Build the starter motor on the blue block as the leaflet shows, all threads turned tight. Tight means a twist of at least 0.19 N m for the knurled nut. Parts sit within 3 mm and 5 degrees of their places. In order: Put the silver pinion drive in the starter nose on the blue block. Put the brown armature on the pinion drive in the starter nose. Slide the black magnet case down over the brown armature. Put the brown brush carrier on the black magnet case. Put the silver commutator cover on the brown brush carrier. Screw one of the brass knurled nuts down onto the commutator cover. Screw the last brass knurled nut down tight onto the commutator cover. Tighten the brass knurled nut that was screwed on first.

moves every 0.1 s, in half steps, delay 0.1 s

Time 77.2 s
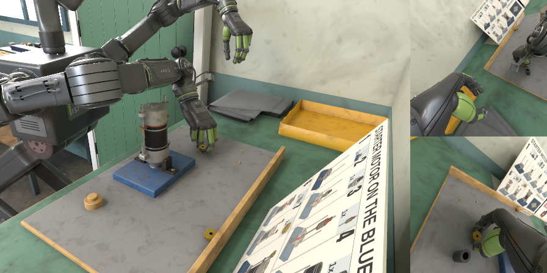C529 R502603427499600499563500423018t515530624i524562625m506564625r490540563l479540557e447545381 L524548484500600500444500583032t515477625i524430625m506429625r490460566l478461559e460523554

Rr500500497l500500498
R498494500r500500497l500500498
R498482500
R497468497500498500500r500501497l500501498
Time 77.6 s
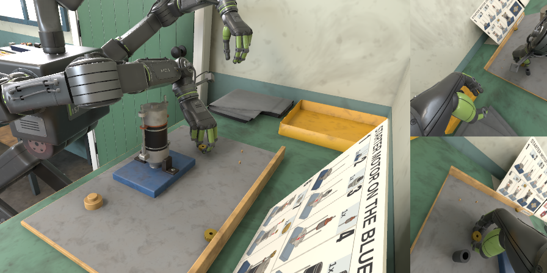C529 R502602427499600499563500423018t515530624i524562625m506564625r490540559l479540554e447545381 L524548484500600500444500583032t515477625i524430625m506429625r490460566l478461559e460523554

R488448491502488500500
R481430485502478500500e469464468
R476422480500472500500r499501499l500501498e462460462
R475420477500468500500e459466457
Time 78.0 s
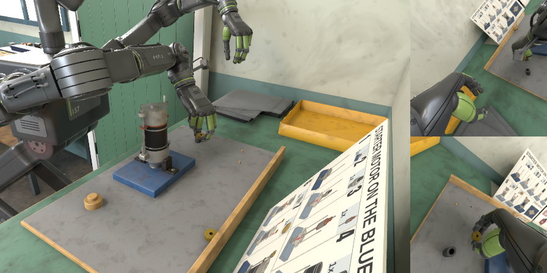C529 R500590425499600500572501430018t515530624i524562625m506564625r490541557l478541552e443539377 L524548484500600500444500583032t515477625i524430625m506429625r490460566l478461559e460523554

R473418477500466500500
R475418477500466500500r500502499
R474418479502466500500
R473418477502466500500
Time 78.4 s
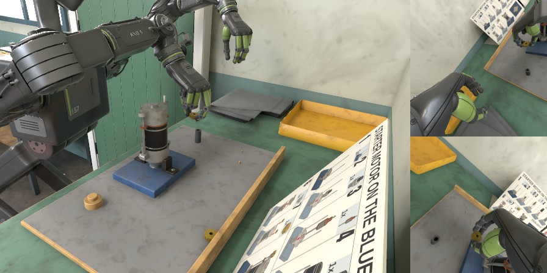C529 R494573420499600500587501451018t515530624i524562625m506564625r490543556l478542551e434533368 L524548484501600500444500583032t515477625i524430625m506429625r490460566l478461559e460523554

R471422476500466500500
R469426474500468498500
R466434471500468500500e457492467
R461444466500466500500
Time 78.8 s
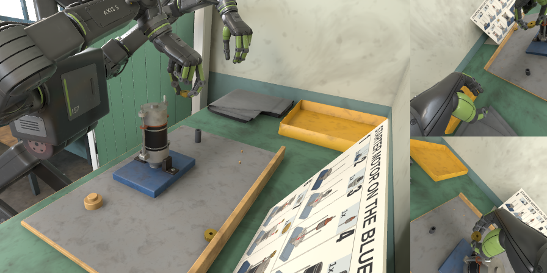C529 R488557415499600500597501474018t515530624i524562625m506564625r490543556l478542551e425531360 L524548484500600500444500583032t515477625i524430625m506429625r490460566l478461559e460523554

R454464462500468500500
R452486460502472500500
R464504469502482500500
R479512483500490500500
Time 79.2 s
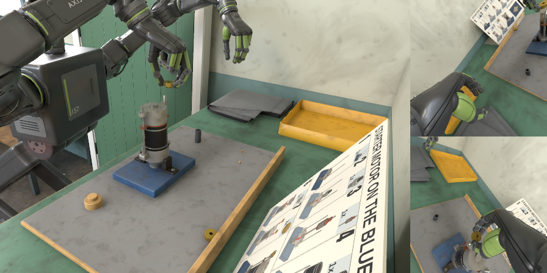C529 R479551407499600501600501496018t515530624i524562625m506564625r490543556l478542551e415533351 L524548484501600500444500583032t515477625i524430625m506429625r490460566l478461559e460523554

R491508496
hold
R498498501500500502500
hold
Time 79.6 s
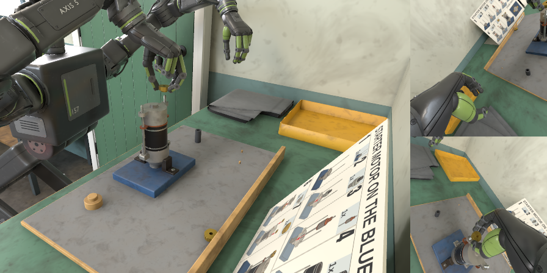C529 R478552406499600500600501499018t515530624i524562625m506564625r490543556l478542551e413535349 L524548484500600500444500583032t515477625i524430625m506429625r490460566l478461559e460523554

hold
hold
R500502502i499495498
R500510502
R498518501
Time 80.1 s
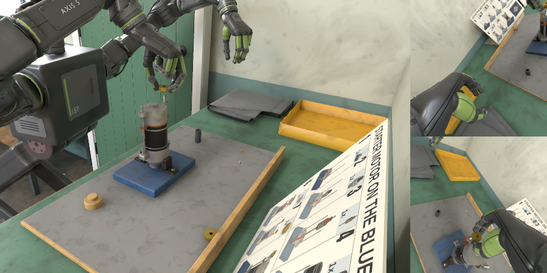C529 R478553406498600500600502499018t515530624i524562625m506564625r490543556l478542551e413535349 L524548484501600500444500583032t515477625i524430625m506429625r490460566l478461559e460523554

R498520500
R498520500
R496514499t501509498
Rt501508498m500497499
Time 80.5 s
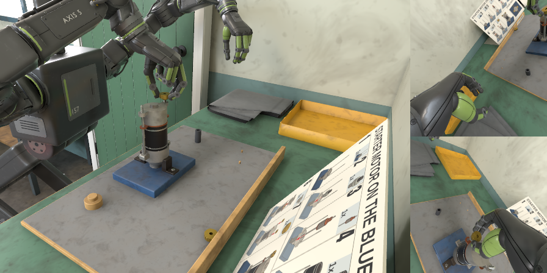C529 R478558406498600500600502499018t515530624i524562625m506564625r490543556l478542551e413537348 L524548484501600500444500583032t515477625i524430625m506429625r490460566l478461559e460523554

Rt501508498m500496499
Rt501509497i498494498m500495498
R496496499500502498500t502513497i498492498m500493498
R496498499500514498500t502514496i498491497m500492497
R496500499499532498500
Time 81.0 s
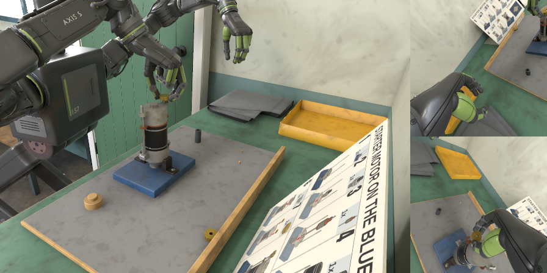C529 R478558406499600500600501499017t515531624i524563625m506564625r490543556l478542551e413538347 L524548484500600500444500583032t515477625i524430625m506429625r490460566l478461559e460523554

R496500499498562500500e515460530
R496500501500588500500e525440551
R498500501500602500500e516414572
R498500501500606500500e500394593
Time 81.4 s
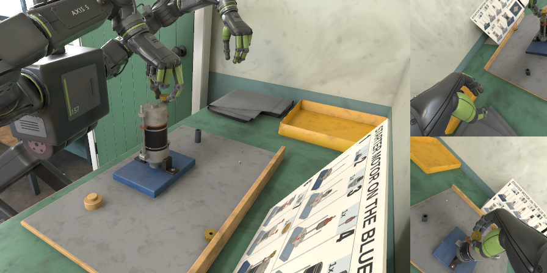C529 R478558406500600500590500457017t515532624i524563625m506564625r490543556l478542551e416530354 L524548484501600500444500583032t515477625i524430625m506429625r490460566l478461559e460523554

R496500501500608502500e494392612
R496500499500598502500e493410616
R496498499498562500500
Re499484529
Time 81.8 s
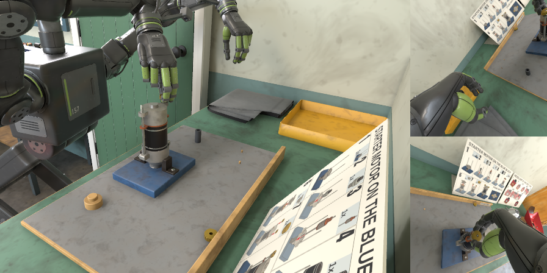C529 R478558406500600500534500406016t515532624i524563625m506564625r490543556l478542551e415508375 L524548484500600500444500583032t515477625i524430625m506429625r490460566l478461559e460523554

hold
R496500499502500500500
hold
Rt500510497i499493498m500495498
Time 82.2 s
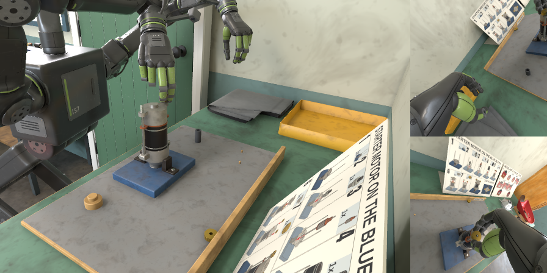C529 R478558406500600499524499403017t516531624i524563625m506563625r490543556l478542551e415506379 L524548484500600500444500583032t515477625i524430625m506429625r490460566l478461559e460523554

R496498499501490502500t500503499i500498499m500498499
R498498500501478502500t500499500i500501500m500501500
R498500500501448502500t500497500i500503500m500503500
R496500499502416500500t500497500i500503500m500503500e465524432
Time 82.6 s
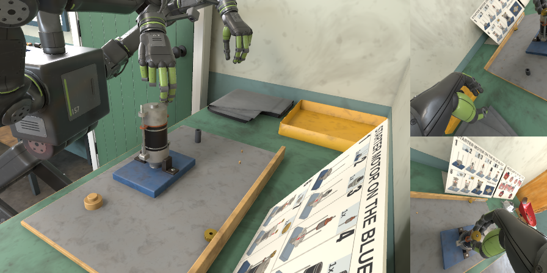C529 R478558406499600500531500405019t516530624i524564625m506564625r490543556l478542551e414507377 L524548484501600500444500583032t515477625i524430625m506429625r490460566l478461559e460523554

R495498497502402500500
R495498497500402498500
R497500497500402498500t500499500r500499502l500499501e468556420
R499500498500402500500i499501500r500500503l500499503
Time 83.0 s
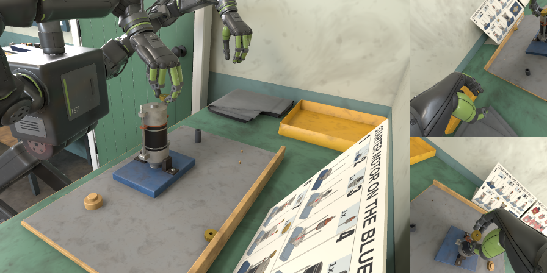C529 R477558406499600500584501446024t516528624i524567625m506567625r490543556l478542551e407515361 L524548484501600500444500583032t515477625i524430625m506429625r490460566l478461559e460523554

R496498499500402500500r500500503
R496498499502402500500t500499500m500501500r500500503l500500503
R497498497502402499500l500500503e498558465
R499500498500400498500r500500502l500500502
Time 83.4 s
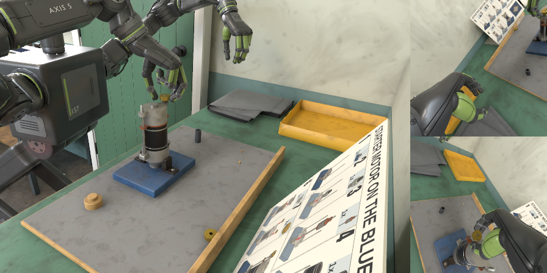C529 R477558406498600500599502517026t515527624i523568625m506568625r490543559l478541554e403529348 L524548484501600500444500583032t515477625i524430625m506429625r490460566l478461559e460523554

R499498498500400498500r500500502l500500502
R499500498500402500500
R498500500500402500500r500500502e554526515
R498500500500400500500r500499501l501500501
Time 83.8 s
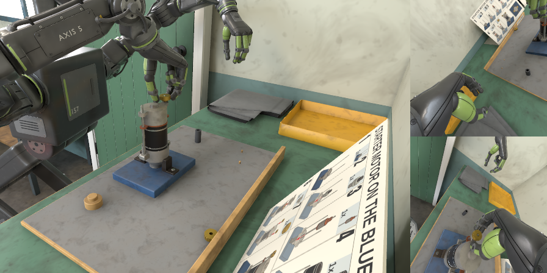C529 R477558406498600500561501579027t515526624i523568625m506568625r490543562l478541556e409539345 L524548484501600500444500583032t515477625i524430625m506429625r490460566l478461559e460523554

R498498500500400498500r500499501
R500500500500408498500r500499501l501499501e568508543
R500500500500442500500
Rr500499501l500499501
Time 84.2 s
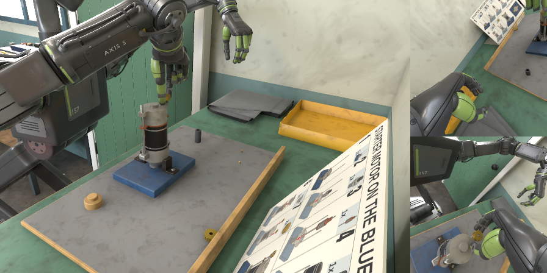C529 R478559405499600500493499600027t515526624i523568625m506569625r490542563l478541557e423542352 L524548484501600500444500583032t515477625i524430625m506429625r490460566l478461559e460523554

Rt500499500r500499501
Rr500499501l500500501
Rt500503500i500496500m500495500r500499502l501499501
R498496500500502498500
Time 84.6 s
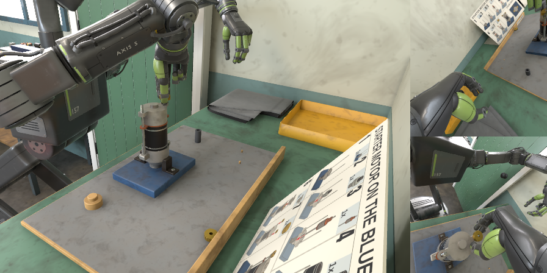C529 R478559405498600500483500599027t515526624i523568625m506569625r490541565l478540558e425542354 L524548484501600500444500583032t515477625i524430625m506429625r490460566l478461559e460523554

R498494500499504496500t500503501m500501500
R498494500499508498500t500502500i500496500m500501499
R496496499500518498500t500503500i500501500
R496498499500550500500t500504500i500501500
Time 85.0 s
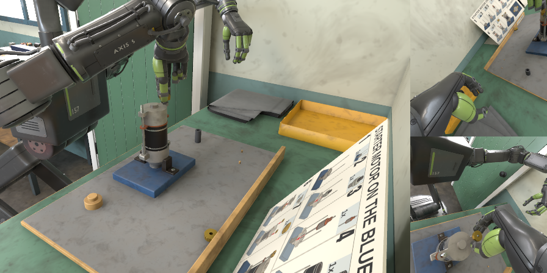C529 R478558406500600500487500599022t515529624i524564625m506568625r490540566l479539559e424542353 L524548484501600500444500583032t515477625i524430625m506429625r490460566l478461559e460523554

R496498499500582500500e437490462
R496498499500596498500t500502499i500496499m500498499r500500499
R496498501502598499500t500506498i499493499m500496499r500500497l500500498
R498498501502598499500t501509497i499492498m500494498l501500497e440470484
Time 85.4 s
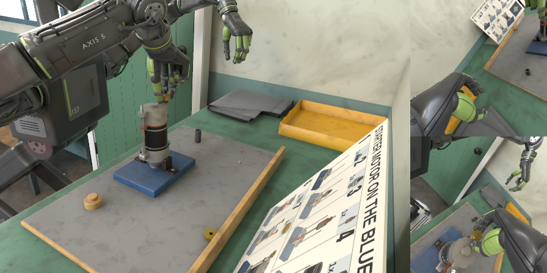C529 R477558405500600499538501592020t515532624i524566625m506569625r490540566l479539559e413540346 L524548484500600500444500583032t515477625i524430625m506429625r490460566l478461559e460523554

R500498500500600500500t501510497m500494498r500500497
R500498500500600500500t502511496i499493498m500494498r500500497l501501497
R500498500500598498500t502513496i498492498m499493498r500500497
R500496500500598498500t501510497i498493498m500495499r500500497l500500498e492438535
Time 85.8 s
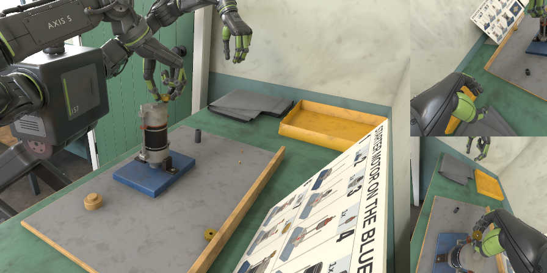C529 R477558406499600500591501542017t516533623i524564625m506567624r490540562l480539556e403532345 L524548484501600500444500583032t515477625i524430625m506429625r490460566l478461559e460523554

R500498500502600500500t500508497i498494498m500496499r500500497l500500498
R500498500502602500500t500510497i499493498l500500498
R500498498500600500500t500512496i499492498m500495498r500501498l500501498e525434574
R499498498500598500500t500508498i499495499m500497499
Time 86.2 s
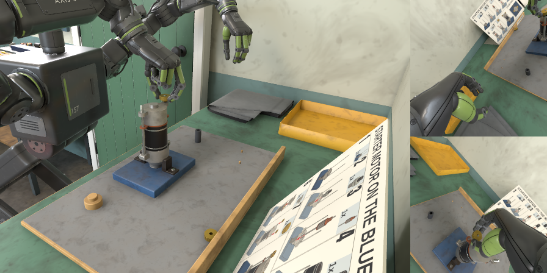C529 R477558407500600500595500469017t516533623i524564625m506566625r491540559l479539553e404519355 L524548484500600500444500583032t515477625i524430625m506429625r490460566l478461559e460523554

R499498498500600500500t500510497r499501499l500501499
R499498498500600500500t500511497i498494498m500497499r499501499l500501499e541458588
R499498498500592500500t500513496i498493498m500496499
R497498497500558500500t501514495m500495498r500501499l500501499
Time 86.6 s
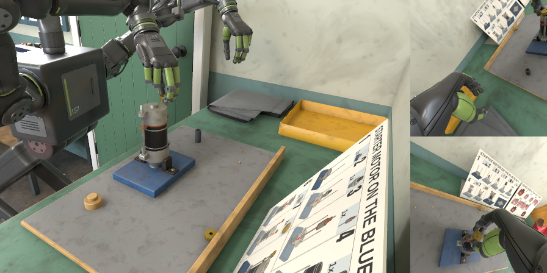C529 R478558407500600500549500413017t516532624i524563625m506566625r490541557l479541552e412508373 L524548484500600500444500583032t515477625i524430625m506429625r490460566l478461559e460523554

Rt501516495i499492498m500494498r500502499
hold
R495498497502500500500
hold
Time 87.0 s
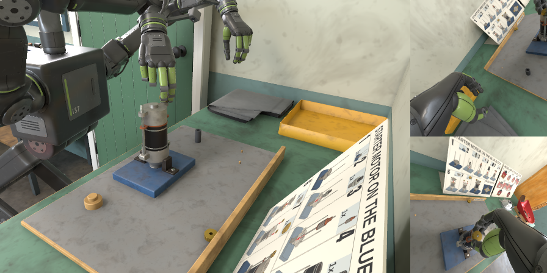C529 R478558407501600499525499403016t515532624i524562625m507565624r490543556l478542551e415506379 L524548484500600500444500583032t515477625i524430625m506429625r490460566l478461559e460523554

R497498497501498502500t501512496i499494498m500496499
R497498497501492504500t500504499i499498500m500499500
R497498497503478505500t500499500i500501500m500501500
R495498497503446503500t500497500i500503500m500503500
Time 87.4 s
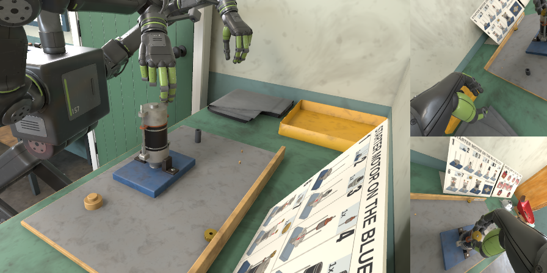C529 R478558407500600499526499404017t516532624i525562626m507565625r490543556l478542551e415507379 L524548484501600500444500583032t515477625i524430625m506429625r490460566l478461559e460523554

R495500497504416501500t499497500i500504500m500504500e461522431
R494500499502402500500m500502500
R496498501502400499500m500499500
R498498500502400499500t500499500i500502500r500499502l500499501
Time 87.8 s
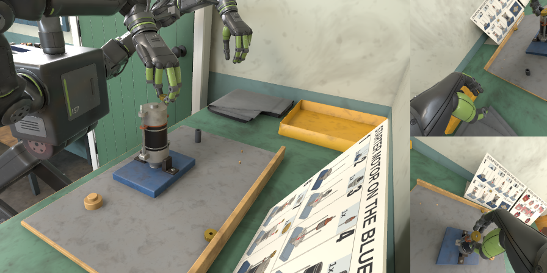C529 R477558406498600500572501430025t515528624i524567626m507569625r490543556l478542551e408511366 L523548484501600500444500583032t515477625i524430625m506429625r490460566l478461559e460523554

R497498497502400499500e470564427
R496498499502400499500t500498500r500499504l501498505
R496498499502402499500m500501500l500499504
R497498497500402500500r500499506l500499503
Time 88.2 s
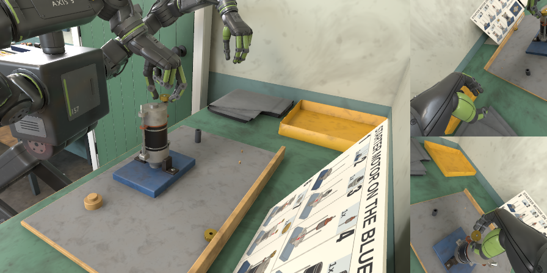C529 R477558406498600501600502499026t515527624i524568626m507567625r490542558l478540553e403525350 L524548484500600500444500583032t515477625i524430625m506429625r490460566l478461559e460523554

R497498497500400500500r500499505l500500502e514550477
R499498498500400498500r500499503
R499498498502400499500r500500502l501500502
R498500500502402499500r500500501e554530513
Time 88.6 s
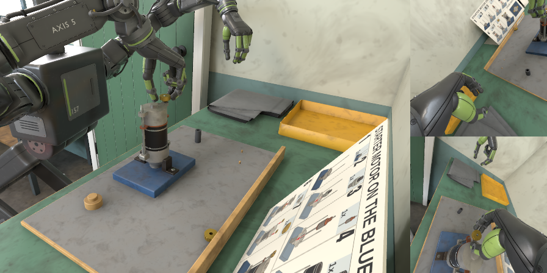C529 R477558405498600500574501567027t515526624i524568626m507568625r490540564l478540556e406536345 L524548484501600500444500583032t515477625i524430625m506429625r490460566l478461559e460523554

R500500500500402498500l500500502
R500500500500402498500l500500501
R498500501500406500500e569506545
R498498500500440500500
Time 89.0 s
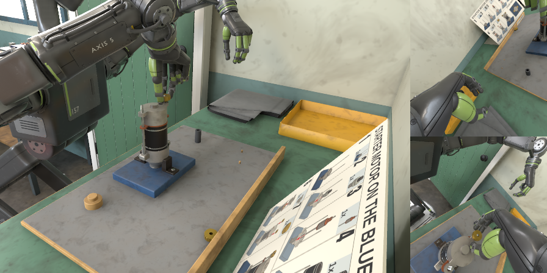C529 R478558405498600501510499599027t515526624i524568626m507569625r490540565l478539558e420542350 L524548484501600500444500583032t515477625i524430625m506429625r490460566l478461559e460523554

hold
Rl501500501
R496498499i499500499
Rt500504500i499493499m500496500r500500501
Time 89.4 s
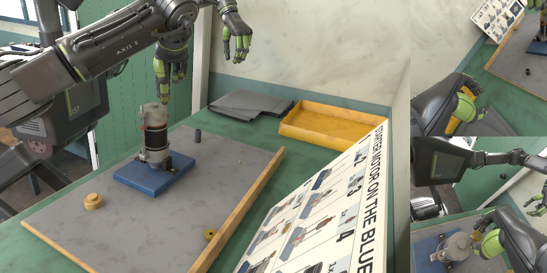C529 R478558405498600501483499599027t515526624i524568626m507568625r490540565l479539559e425542354 L524548484501600500444500583032t515477625i524430625m506429625r490460566l478461559e460523554

R498500500499502498500i499494500
R498500500497504495500i500496500m500501500
R499498498499508496500t500503500i500501500
R499498498500518498500
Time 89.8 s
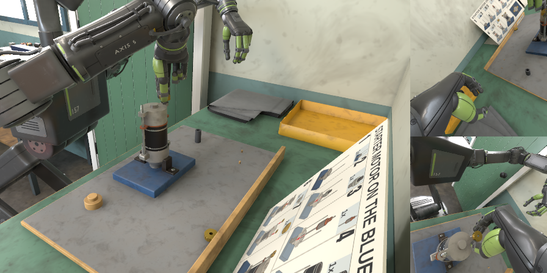C529 R478558405500600500485500599021t515530624i524564626m507567625r490540566l479539559e425542353 L524548484501600500444500583032t515477625i524430625m506429625r490460566l478461559e460523554

R498498500500550500500t500503500
R498498501500582500500t500501500i500497500m500498500r500500499e437490462
R496498501500596498500t500506498i499494499m500496499r500500497l500500498
R496498501502598499500t501510497i499492498m499494498
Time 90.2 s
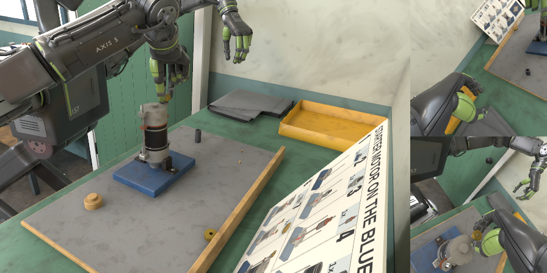C529 R478558405500600499521501598020t515532624i524566626m507569625r490540566l479539559e417541348 L524548484500600500444500583032t515477625i524430625m506429625r490460566l478461559e460523554

R498498501502600499500t501513495i498491497m499493497r500500497l500500497e440472484
R500498502502600499500m500493498r500500497
R500496502502598499500t502510497i499493498m500495499r500500497l501500498
R500496500502598500500t502511497i499492498r500500497l501501498e480446524
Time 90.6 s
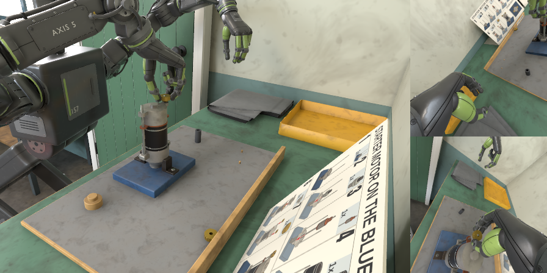C529 R477558406500600499582500558016t515534623i524564625m506566624r490540562l479540556e404535345 L524548484501600500444500583032t515477625i524430625m506429625r490460566l478461559e460523554

R500496500500600500500t501510497i499493498r500500497l500501498
R500496502500600500500t500508498i498495499m500498499l500500498
R500498500500600500500r500501497l500500498e518432562
R500498500500600500500l500501498
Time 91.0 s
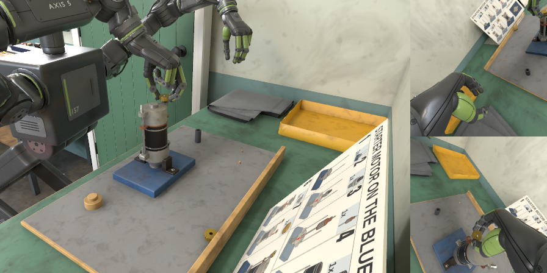C529 R477558406500600500599500488017t515533623i524564625m506566625r490540559l479540554e403523352 L524548484501600500444500583032t515477625i524430625m506429625r490460566l478461559e460523554

R500496498500600498500i499494498
R500498498502600499500t501510497m500497499r499501499l500501499e538450583
R499498498502600500500t501513496i499493498m500496499l500501499
R499498498500592500500t502515495r500501499
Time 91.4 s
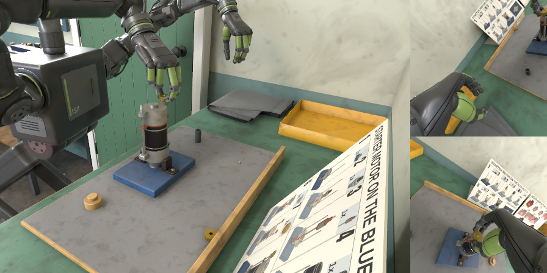C529 R478558407501600500564500423017t515532624i524563625m506566624r490541557l478541552e410510368 L524548484501600500444500583032t515477625i524430625m506429625r490460566l478461559e460523554

R499498498500558500500r500502499
Rt502516495i498492497m500495498
Rm500494498
hold
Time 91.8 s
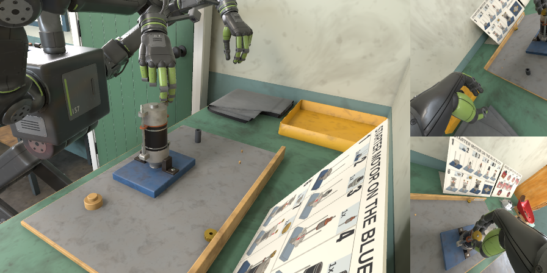C529 R478558407501600499525499403016t515532624i524563625m506565625r490543556l478542551e415507379 L524548484500600500444500583032t515477625i524430625m506429625r490460566l478461559e460523554

Rt501512496i499494498m500497499
R497498497501492502500t500504499i500498500m500499500
R497498497503478503500t500499500i500501500m500501500e489502485
R497500497503446503500t500497500i500503500m500504500
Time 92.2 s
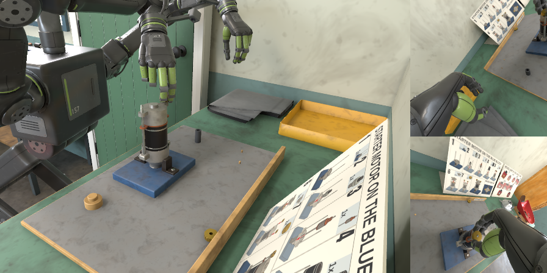C529 R478558407500600499526499404017t515531624i524563625m506565625r490543556l478542551e415507378 L524548484501600500444500583032t515477625i524430625m506429625r490460566l478461559e460523554

R495500497502416500500i500503500
R494500499502404500500e460536418
R496498499502400500500m500499500
R498498500500400498500m500498500
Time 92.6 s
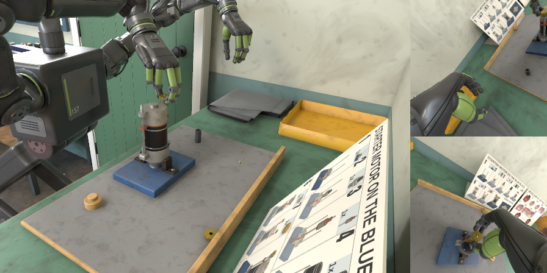C529 R478558406499600500572501431024t515528624i524566625m506568625r490543556l478542551e409512365 L524548484501600500444500583032t515477625i524430625m506429625r490460566l478461559e460523554

R496498499500402498500t500499500i500501500r500499501l500500501e472564429
R496498499500402500500t500498500m500500501r500498504l501498502
R497498497502402500500i500501500m500501500l501498503
R497498497502402499500t500498500m500501500r500499504l501497503e501558463
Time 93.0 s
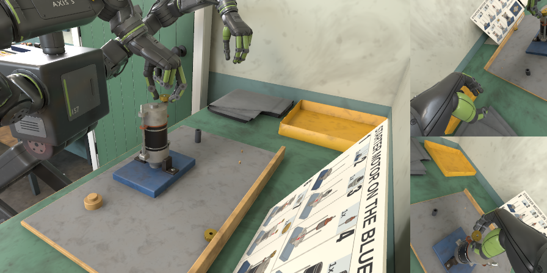C529 R478558406498600500600502499024t515528624i524567625m506567625r490542557l478542552e403525350 L524548484500600500444500583032t515477625i524430625m506429625r490460566l478461559e460523554

R497498497500400498500i499501500r500500504l501498503
R499498498500400498500l501498503
R499500498500402500500r500500502l500500502
R498500500500402500500r500500502e554524515
